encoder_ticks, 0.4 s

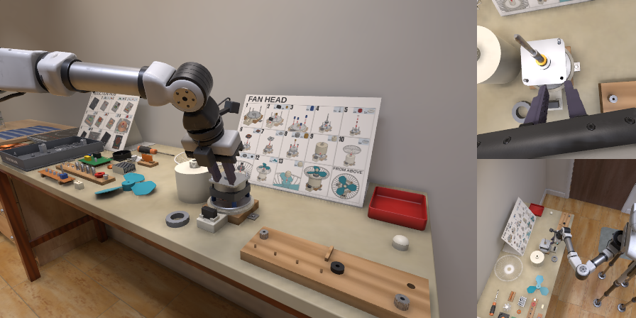R joints -59 94 95 123 115 75 -76, 745 1 918, 44 6 -89, 13 -99 0, 26. Torso joints 657. Base. Camera 314 -320 1140, 79 52 -32, 54 -84 -3
1371,3121,3133,3446,3358,2904,1185,26,657,0,0,2048

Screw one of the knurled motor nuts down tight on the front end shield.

1462,3113,3134,3396,3284,3000,1000,26,657,0,0,2048
